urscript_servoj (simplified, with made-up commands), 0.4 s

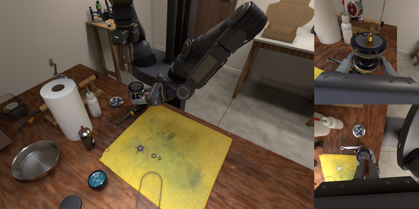R joints -47 34 -2 74 -13 87 -52, 404 63 249, 0 0 -100, -99 -15 0, 11. L joints 42 34 27 125 65 41 27, 412 99 73, 30 -89 -34, -95 -32 0, 69. Torso joints 529. Base. Camera 863 514 594, -60 -41 -69, -56 83 0
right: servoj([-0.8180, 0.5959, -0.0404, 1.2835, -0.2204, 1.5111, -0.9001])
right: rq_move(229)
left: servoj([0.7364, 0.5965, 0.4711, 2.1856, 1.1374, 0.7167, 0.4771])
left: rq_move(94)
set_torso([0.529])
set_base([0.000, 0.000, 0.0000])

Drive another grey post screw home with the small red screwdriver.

right: servoj([-0.6818, 0.6066, 0.1813, 1.2772, -0.3297, 1.5293, -1.8006])
right: rq_move(255)
left: servoj([0.7375, 0.5957, 0.4716, 2.1857, 1.1376, 0.7195, 0.4769])
left: rq_move(117)
set_base([0.000, 0.000, 0.0001])
